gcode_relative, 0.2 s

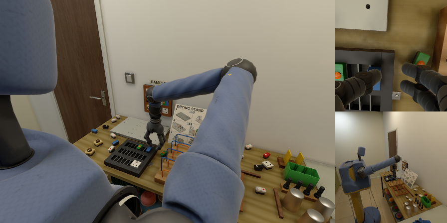R 706 116 79, -2 3 -100, 0 -100 -3, 31, tips 0 -27 177, 15 26 178, -15 26 178. Base. Camera -19 -268 738, 82 34 -45, 39 -92 2

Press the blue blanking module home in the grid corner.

G91 G1 X0.0 Y0.0 Z0.0 A0.0 B0.0 C0.0 S31.0
